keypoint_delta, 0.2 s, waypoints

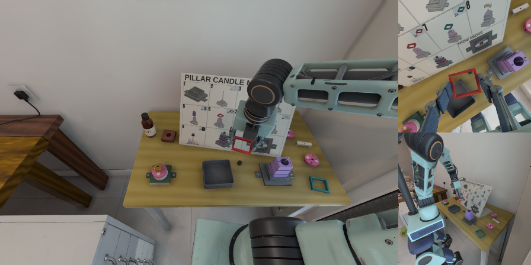R 153 449 328, 6 97 22, 94 1 -34, 64. Base. Camera 622, 0 77 64, 100 0 0

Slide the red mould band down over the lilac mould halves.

R556500487501501489492499511 B500501500
